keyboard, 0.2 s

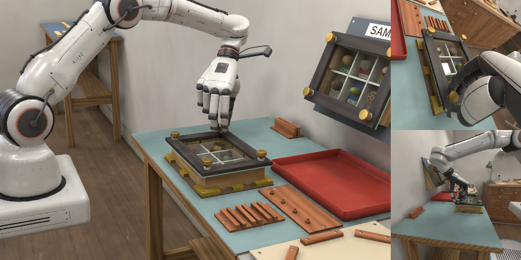R 90 462 1368, -1 100 1, -36 1 -93, 32, tips 20 40 176, 34 93 178, 8 94 178, -14 57 90, -31 56 80. Base. Camera 555, 0 33 94, 100 -1 0

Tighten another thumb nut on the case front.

> a1 r1 q22 thumb 1 0 1 ring 0 0 1 little 1 0 1
